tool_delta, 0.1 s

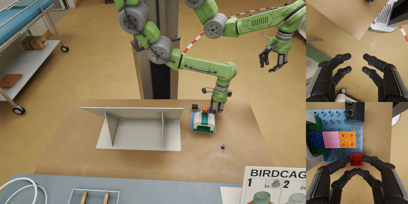R 288 771 651, -1 100 -1, 19 1 98, 25, tips 19 -21 146, 18 20 146, -18 4 146, -18 -5 146. L 532 573 741, 0 100 0, -51 0 86, 28, tips 18 22 147, 18 -22 147, -18 -21 146, -18 21 146. Base. Camera 802, -5 73 68, 100 7 0

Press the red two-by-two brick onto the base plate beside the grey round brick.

R501500504500500500485t500523490i500469485m500468478r500533479 L500500500500500500501t500500500i500500500m500500500r500500500 B500500500
